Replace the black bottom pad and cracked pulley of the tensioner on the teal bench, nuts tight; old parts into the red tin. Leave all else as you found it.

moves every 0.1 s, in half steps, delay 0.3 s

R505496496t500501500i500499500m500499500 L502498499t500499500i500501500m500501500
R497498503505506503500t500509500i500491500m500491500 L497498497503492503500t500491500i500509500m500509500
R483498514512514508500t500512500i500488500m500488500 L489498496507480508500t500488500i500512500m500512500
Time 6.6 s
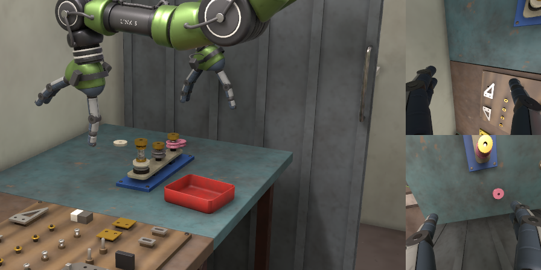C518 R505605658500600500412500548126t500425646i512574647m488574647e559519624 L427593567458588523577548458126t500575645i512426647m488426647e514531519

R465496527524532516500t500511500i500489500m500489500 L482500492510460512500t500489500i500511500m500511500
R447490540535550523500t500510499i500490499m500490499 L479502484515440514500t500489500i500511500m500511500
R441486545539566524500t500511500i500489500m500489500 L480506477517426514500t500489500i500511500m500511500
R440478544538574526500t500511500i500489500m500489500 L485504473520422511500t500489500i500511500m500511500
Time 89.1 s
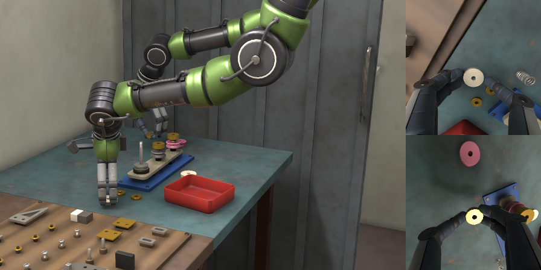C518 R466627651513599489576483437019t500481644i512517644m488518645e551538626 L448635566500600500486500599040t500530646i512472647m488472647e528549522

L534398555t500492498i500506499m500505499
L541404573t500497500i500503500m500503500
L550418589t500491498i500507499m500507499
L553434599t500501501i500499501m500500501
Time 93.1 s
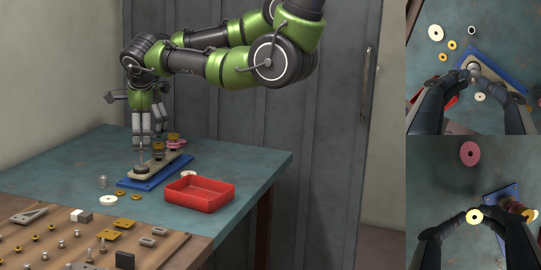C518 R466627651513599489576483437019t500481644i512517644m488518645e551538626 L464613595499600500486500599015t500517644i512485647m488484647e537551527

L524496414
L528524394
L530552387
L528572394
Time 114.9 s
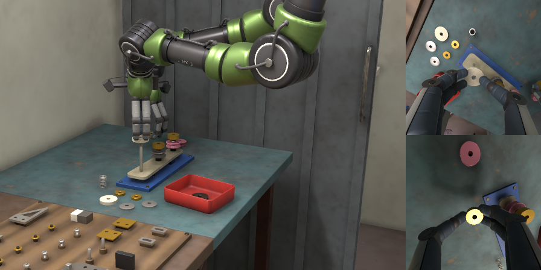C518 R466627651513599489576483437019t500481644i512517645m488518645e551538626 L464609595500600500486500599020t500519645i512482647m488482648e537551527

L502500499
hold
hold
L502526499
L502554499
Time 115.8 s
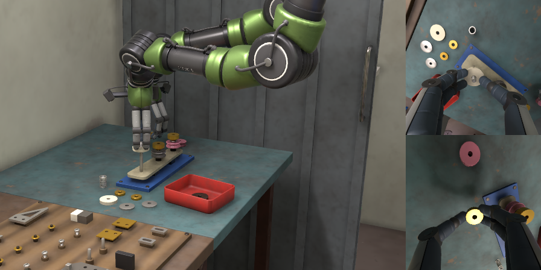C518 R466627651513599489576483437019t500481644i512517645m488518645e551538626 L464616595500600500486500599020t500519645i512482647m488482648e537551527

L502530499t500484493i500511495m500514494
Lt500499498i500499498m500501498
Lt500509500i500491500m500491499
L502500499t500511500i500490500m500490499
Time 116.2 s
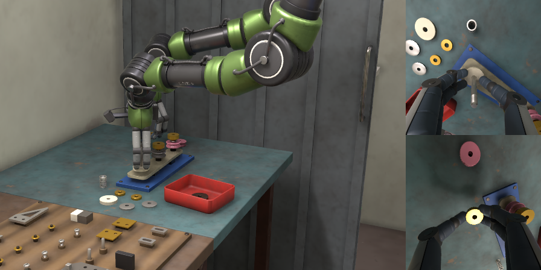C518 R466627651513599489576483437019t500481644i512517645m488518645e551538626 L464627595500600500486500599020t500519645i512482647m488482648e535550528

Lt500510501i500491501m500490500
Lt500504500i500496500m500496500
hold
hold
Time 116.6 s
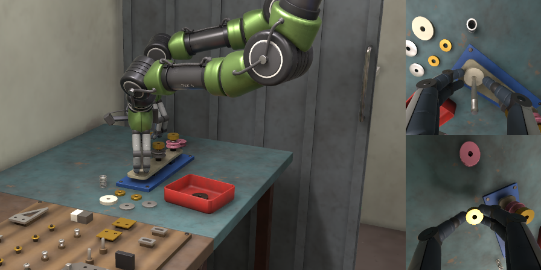C518 R466627651513599489576483437019t500481644i512517645m488518645e551538626 L464628595500600500486500599035t500527645i512474646m488474646e535550529

hold
L503464500
L503430500
L503400500
L503392495
L502408480
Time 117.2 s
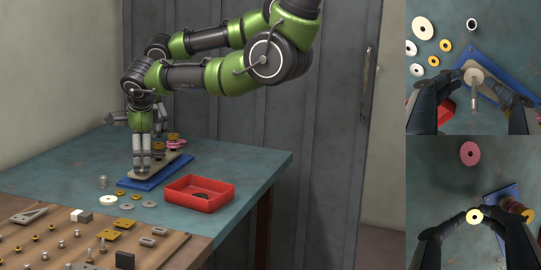C518 R466627651513599489576483437019t500481644i512517645m488518645e551538626 L464627595500600500485500599040t500529645i512472646m488472646e535550528

L497434460t500497500i500504500m500504500
L493470424i500503500m500503500
L488498394t500487497i500510498m500510498
L487526377t500497500i500502500m500502500
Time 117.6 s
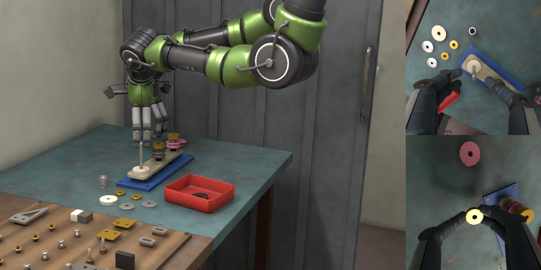C518 R466627651513599489576483437019t500481644i512517645m488518645e551538626 L464610594500600500486499599040t500529645i512472646m488472646e537551526

L488548373t500487496i500511497m500511497
L490570384t500505502i500497501m500497501
L491588400
L493594430
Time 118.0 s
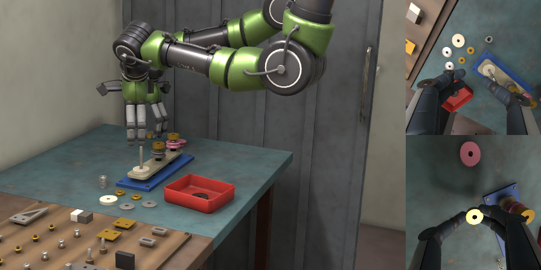C518 R466627651513599489576483437019t500481644i512517645m488518645e551538626 L462608579500600500485500599025t500521644i512479646m488479646e541553521

L496590456
L500562479498502501500
hold
L503508497
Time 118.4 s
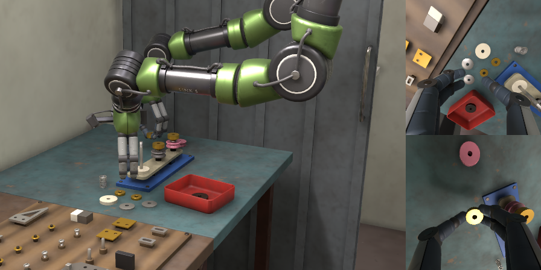C518 R466627651513599489576483437019t500481644i512517645m488518645e551538626 L460622562500600501486499599030t500525645i512477646m488477646e543554516

hold
hold
hold
L502514499
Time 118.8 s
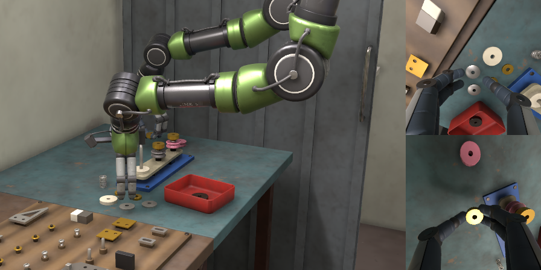C518 R466627651513599489576483437019t500481644i512517645m488518645e551538626 L459630559500600500486500599032t500525646i512476646m488476646e542553516

L502530499
L503536500
L503530500
L501518502
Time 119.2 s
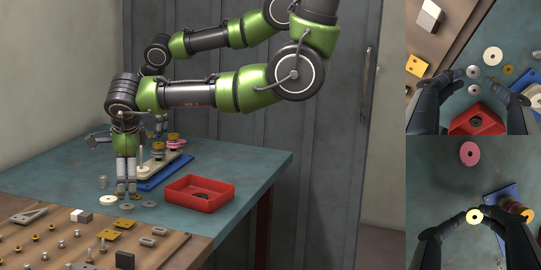C518 R466627651513599489576483437019t500481644i512517645m488518645e551538626 L459630559500600500486500599032t500525646i512476646m488476646e542553516

hold
hold
Lt500495500i500504500m500504500
Li500505500m500505500
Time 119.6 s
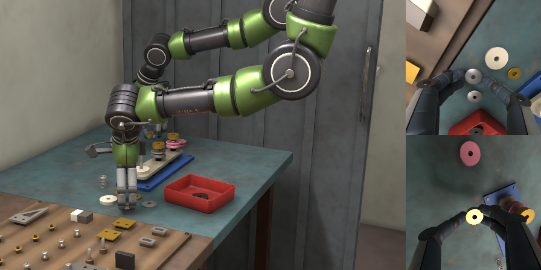C518 R466627651513599489576483437019t500481644i512517645m488518645e551538626 L459636559500600500486500599032t500525646i512476646m488476646e541553516

Lt500495500
Lt500495500i500505500m500505500
Lt500495500i500505500m500505500
Lt500495500i500505500m500505500
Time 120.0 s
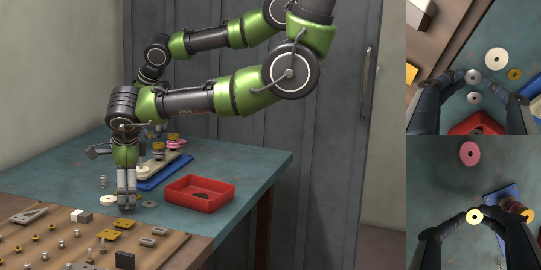C518 R466627651513599489576483437019t500481644i512517645m488518645e551538626 L459636559500600500486500599026t500522646i512479646m488479646e540553517

Lt500494500i500505500m500499500
Lt500494500i500500499m500499500
Lt500494497i500505498m500505498
Lt500484492i500514495m500515495
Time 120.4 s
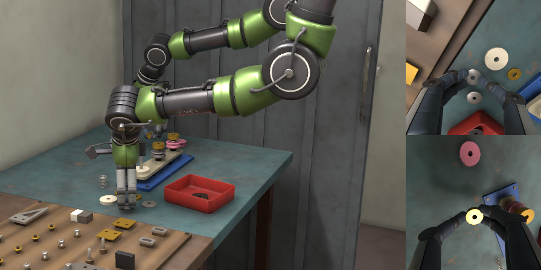C518 R466627651513599489576483437019t500481644i512517645m488518645e551538626 L459636559500600500486500599016t500517646i512483647m488483647e540553517

Lt500474484i500523490m500524490
Lt500470482i500526488m500526488
hold
hold
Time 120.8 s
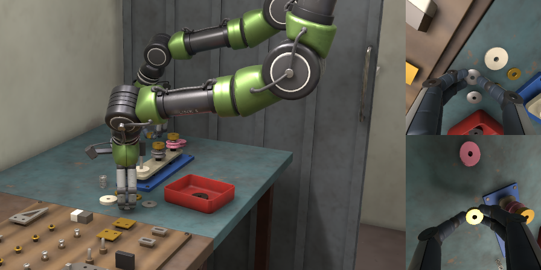C518 R466627651513599489576483437019t500481644i512517645m488518645e551538626 L459636559500600500486500599015t500515645i512483647m488482647e540553517

L503468500
L502436506
L503404519
L507392536
L510392560
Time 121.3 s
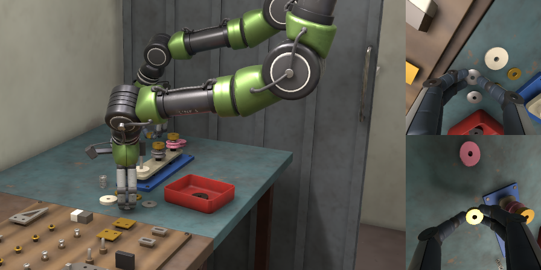C518 R466627651513599489576483437019t500481644i512517645m488518645e551538626 L459635559500600500486500599015t500515645i512483647m488482647e541553516

L511398580
L512412600
L514426612
L515446619
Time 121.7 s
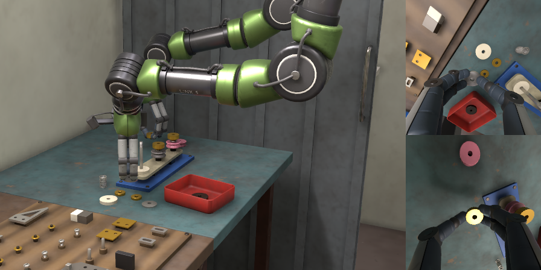C518 R466627651513599489576483437019t500481644i512517645m488518645e551538626 L460619564500600500486500599014t500514645i512485647m488481647e544554516

L515466616t500474485i500513493
L513496592t500479487i500505498m500534485
L511518562
L506520532
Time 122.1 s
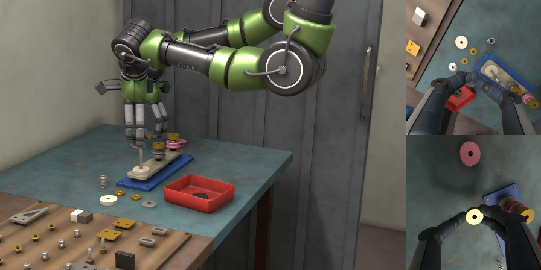C518 R466627651513599489576483437019t500481644i512517645m488518645e551538626 L462605585500600500486500599002t500507642i512502639m488475649e539552524

hold
hold
L502500499
hold
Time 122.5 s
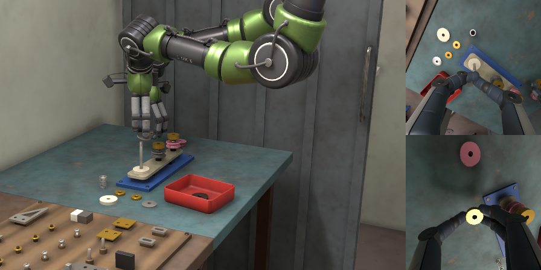C518 R466627651513599489576483437019t500481644i512517645m488518645e551538625 L464606595500600499486501599002t500507642i512501640m488475649e537551527

hold
hold
L508486503
L518476506
L538476517
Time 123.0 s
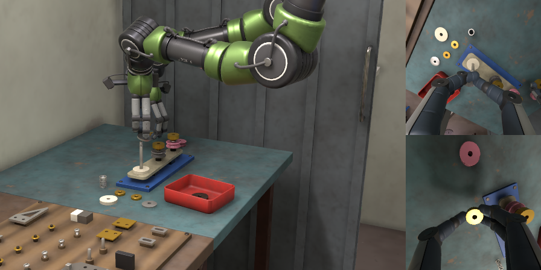C518 R466627651513599489576483437019t500481644i512517645m488518645e551538626 L464607596500600500486500599002t500507642i512501640m488475649e537551527

L559488529
L576508540
L586528542
L586544542
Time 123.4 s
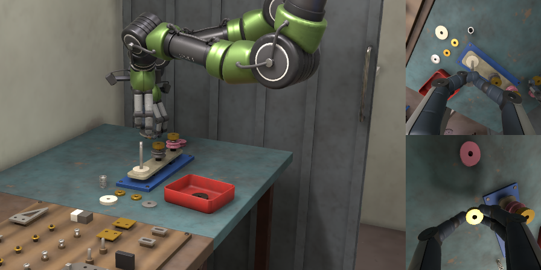C518 R466627651513599489576483437019t500481644i512517645m488518645e551538626 L466604597500600500486500599002t500507642i512501640m488475649e538551527

L581560539
L570570535
L559580529
L545584522
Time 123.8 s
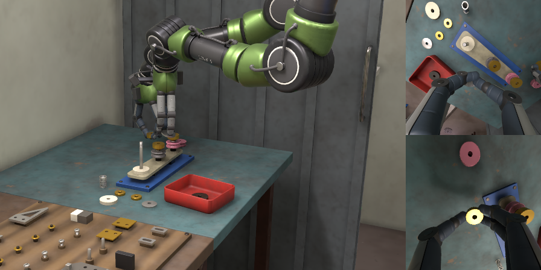C518 R466627651513599489576483437019t500481644i512517645m488518645e551538626 L480608604500600500486500599002t500507642i512501640m488475649e544553526

L534586515
L521578509
L511566504
L504548499
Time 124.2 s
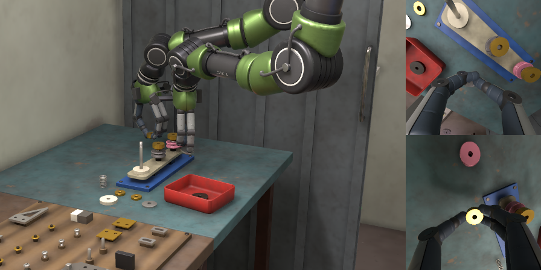C518 R466627651513599489576483437019t500481644i512517645m488518645e551538626 L490621609500600499486501599002t500507642i512501640m488475649e547553526

L503532497t500480488
L502516499t500489494i500497501m500525490
L502508499t500507501i500482505m500509495
Lt500521504i500471507m500497498
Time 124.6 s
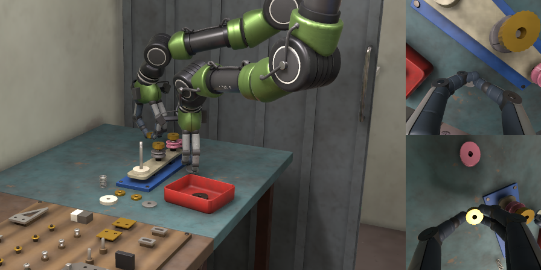C518 R466627651513599489576483437019t500481644i512517645m488518645e551538626 L493633610500600500486500599002t500507642i512501640m488475649e546553528

Lt500522503i500474505m500494498
Lt500517502m500491500
Lt500507501
Lt500501500
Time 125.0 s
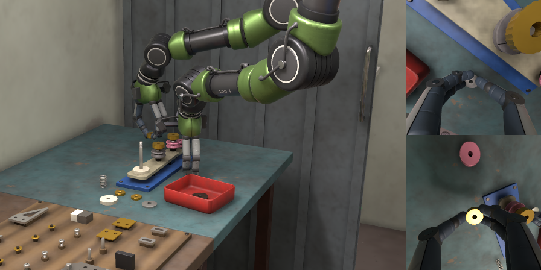C518 R466627651513599489576483437019t500481644i512517645m488518645e551538626 L493636610500600500486500599015t500515643i512487644m488480646e546553528

Lt500499500
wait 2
L511496498t500497500i500502500m500502500
L519494497t500488497i500508498m500509498
L519496497t500498500i500501500m500501500
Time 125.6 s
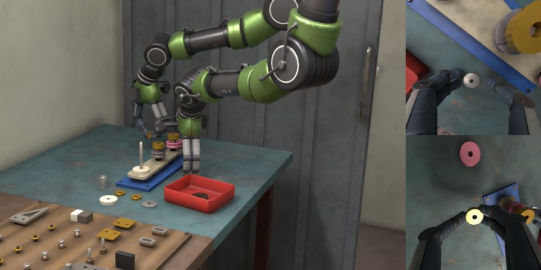C518 R466627651513599489576483437019t500481644i512517645m488518645e551538626 L492636610500600500486500599042t500530645i512471646m488471646e546553528

L510500497t500489497i500509498m500509498
L503504497t500502501i500500501m500500501
L502504499t500492498i500506499m500507499
Lt500505502i500497501m500498501
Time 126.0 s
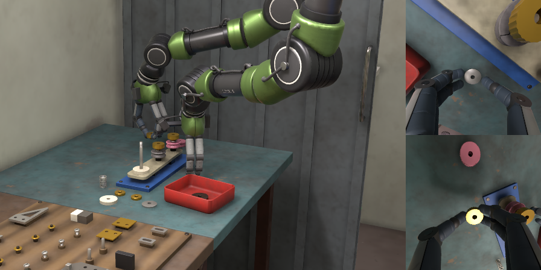C518 R466627651513599489576483437019t500481644i512517645m488518645e551538626 L495635610500600500486500599032t500524644i512475646m488475646e547553527

L502500499i500498501
Lt500500502i500502501m500502501
hold
Lt500495500m500504500
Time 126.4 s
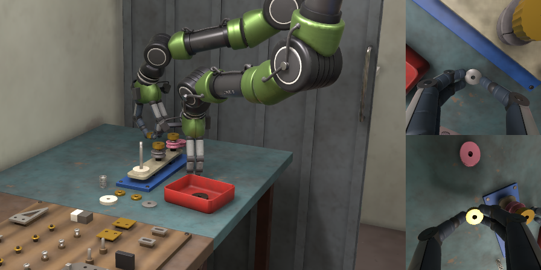C518 R466627651513599489576483437019t500481644i512517645m488518645e551538626 L495636610500600500486500599026t500521644i512478646m488478646e547553527

Lt500495500i500504500m500505500
Lt500495500i500504500m500505500
Lt500495500i500504500
Lt500495500i500504500m500505500
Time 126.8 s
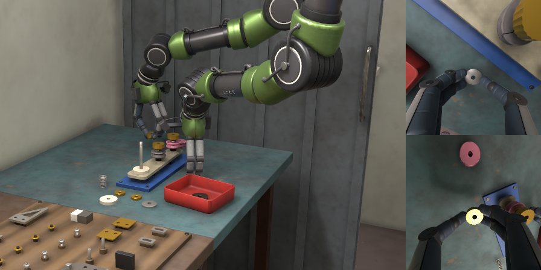C518 R466627651513599489576483437019t500481644i512517645m488518645e551538626 L495636610500600500486500599022t500520646i512480646m488481646e547553527

Lt500497500i500504500m500499500
Lt500494497i500504498m500505498
Lt500482491i500513495m500514494
Lt500477488i500517492m500518492
Li500517493
hold
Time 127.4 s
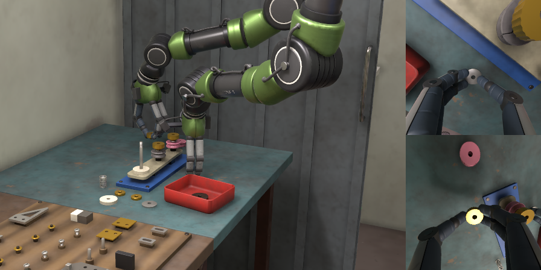C518 R466627651513599489576483437019t500481644i512517645m488518645e551538626 L495636610500600500486500599014t500515646i512484647m488484647e547553527

hold
L500470497
L497438497
L485408492
L471394485
L452392475t500476487i500518492m500520491
L436398465t500473485i500521491m500522490
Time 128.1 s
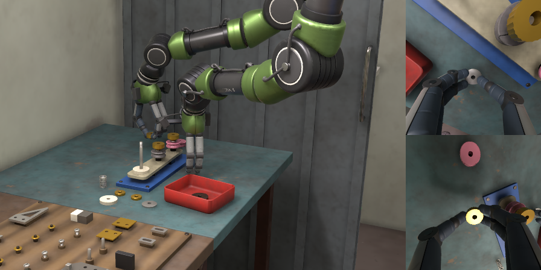C518 R466627651513599489576483437019t500481644i512517645m488518645e551538626 L495632610500600500486500599014t500515646i512483647m488484647e548553526

L417410458t500471483i500523489m500524489
L407424453t500470482i500524489m500525488
L400444451
L405466450
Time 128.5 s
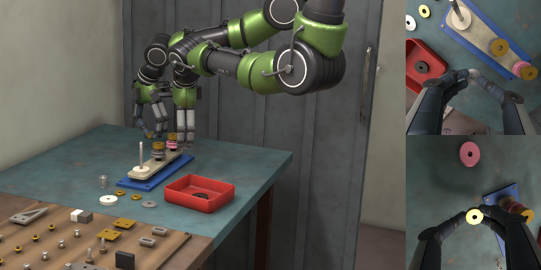C518 R466627651513599489576483437019t500481644i512517645m488518645e551538626 L487615607500600500486500599014t500515645i512483647m488484647e548553524

L424496460
L450518472
L475520487
hold
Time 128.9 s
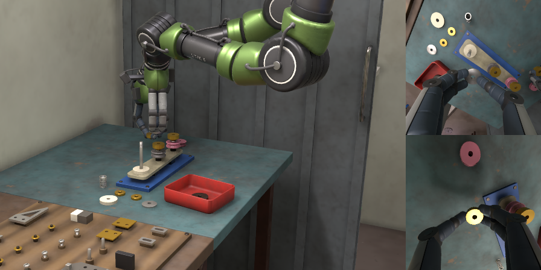C518 R466627651513599489576483437019t500481644i512517645m488518645e551538626 L471604599500600500486500599014t500515645i512483647m488483647e541552526

L500502497
hold
hold
Rt500526488i500477489
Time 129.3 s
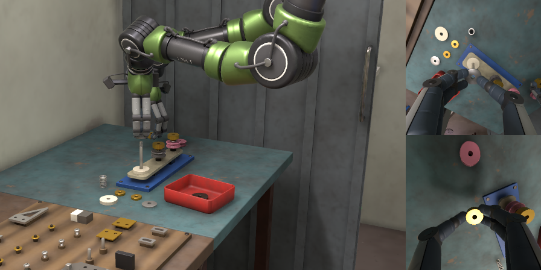C518 R466627651513599489576483437019t500481644i512517645m488518645e551538625 L464607596500600500486500599014t500515645i512483647m488483647e537551527

hold
L500504500
L501508502
L501512502
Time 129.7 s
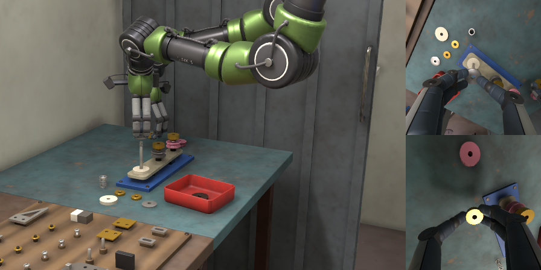C518 R466627651513599489576483437019t500481644i512517645m488518645e551538626 L464607595500600500486500599014t500515645i512483647m488483647e537551527

L503512500
L502512499
L502512499
hold
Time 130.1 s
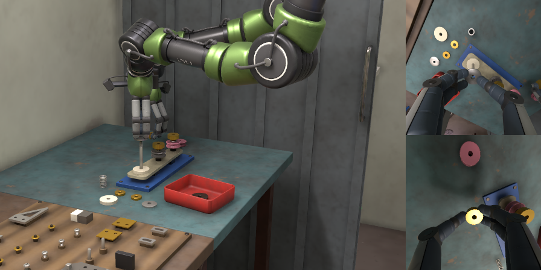C518 R466627651513599489576483437019t500481644i512517644m488518645e551538626 L464609596500600500486500599014t500515645i512483647m488483647e537551527

hold
L502500499
hold
hold
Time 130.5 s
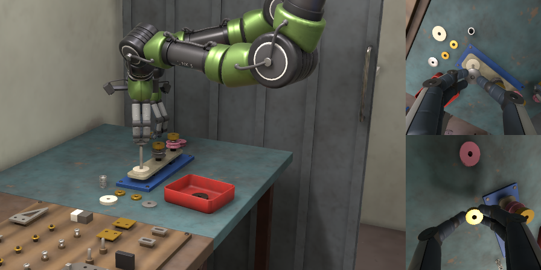C518 R466627651513599489576483437019t500481644i512517644m488518645e551538626 L464611596500600500486500599014t500514645i512483647m488483647e537551527

L502522499
L502548499
L502568499
L502572499
L502562499
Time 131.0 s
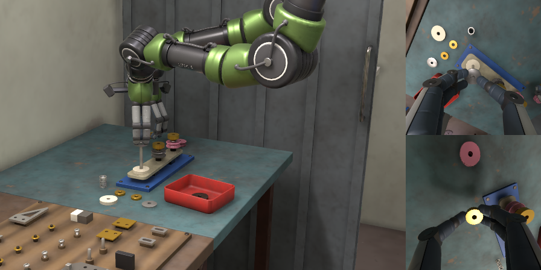C518 R466627651513599489576483437019t500481644i512517644m488518645e551538626 L464613596500600500486500599014t500514645i512483647m488483647e537551527

L502546499t500471483
L502526499t500479489i500517492m500518492
Lt500497497i500504497m500504497
L502502499t500510500i500494499m500494499
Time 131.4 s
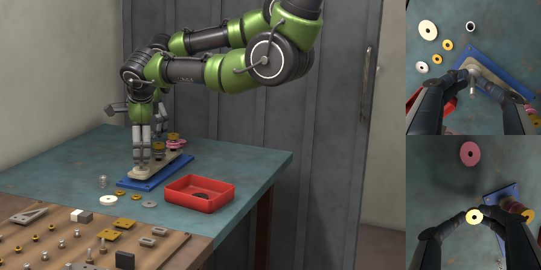C518 R466627651513599489576483437019t500481644i512517644m488518645e551538626 L464624596500600500486500599014t500514645i512483647m488483647e535550528

Lt500512501i500492500m500492500
Lt500512502i500491501m500491501
Lt500505501i500496501m500496501
Lt500501500m500499500
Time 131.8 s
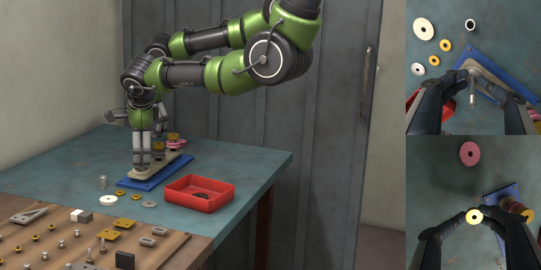C518 R466627651513599489576483437019t500481644i512517644m488518645e551538626 L464627596500600500486500599020t500518644i512481646m488481646e535550529

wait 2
L502468499
L502434499
L502406499
L505400496
